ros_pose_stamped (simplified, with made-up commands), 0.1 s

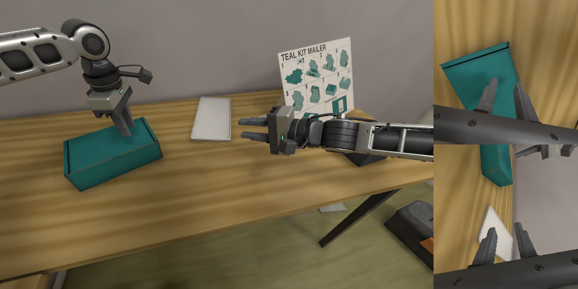R 489 -107 955, 56 77 -29, 18 23 96, 30. L 512 209 957, 5 0 -100, -100 3 -5, 29. Base. Head -4 43. Camera 122 -6 1242, 73 -5 -68, -7 -100 0
right_pose: {position: {x: 0.4889, y: -0.1070, z: 0.9553}, orientation: {x: 0.250, y: 0.764, z: 0.566, w: 0.181}}
right_gripper: {position: 0.0305}
left_pose: {position: {x: 0.5123, y: 0.2089, z: 0.9569}, orientation: {x: -0.697, y: 0.717, z: -0.017, w: 0.017}}
left_gripper: {position: 0.0285}
base: {forward: 0.0000, left: 0.0000, turn_left: 0.000}
head: {pan: -0.068, tilt: 0.749}

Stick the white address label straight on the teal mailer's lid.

right_pose: {position: {x: 0.4892, y: -0.1066, z: 0.9549}, orientation: {x: 0.251, y: 0.765, z: 0.566, w: 0.180}}
left_pose: {position: {x: 0.5126, y: 0.2092, z: 0.9566}, orientation: {x: -0.697, y: 0.717, z: -0.018, w: 0.017}}
base: {forward: -0.0197, left: 0.0014, turn_left: -0.104}
